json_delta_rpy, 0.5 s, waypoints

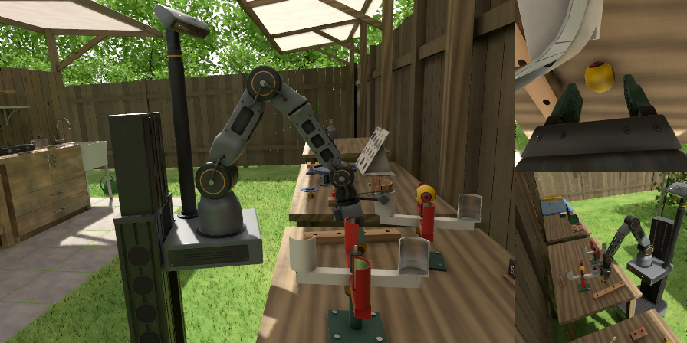R 460 -90 70, 21 -3 -98, -13 -99 0, 63. Base. Camera 124 -1038 468, 6 98 -19, 100 -7 -5

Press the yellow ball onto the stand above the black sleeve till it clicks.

{"arm": {"position": {"x": 8.7, "y": 1.0, "z": -45.5}, "rotation": {"roll": 0.0, "pitch": 0.4, "yaw": 0.2}, "grip": 0.25}, "base": {"forward": 0.5, "left": 0.0, "turn_left": 0.0}}
